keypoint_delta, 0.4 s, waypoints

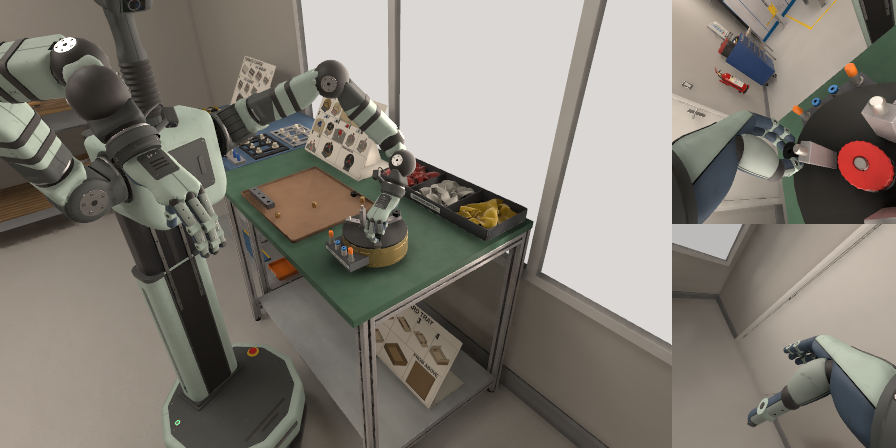R -215 304 474, 0 100 0, 81 0 -59, 81, tips 13 -10 103, 18 89 104, 3 89 105, -11 90 102. L 64 653 943, 0 100 0, 65 0 76, 19, tips 13 -23 104, 21 -55 105, 4 -55 106, -8 -36 47. Base. Camera 762, -4 54 84, 100 7 0

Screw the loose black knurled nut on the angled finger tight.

R500500500 L500500499479499516521499484t500504500i500495500m500496500r500501501 B500500500
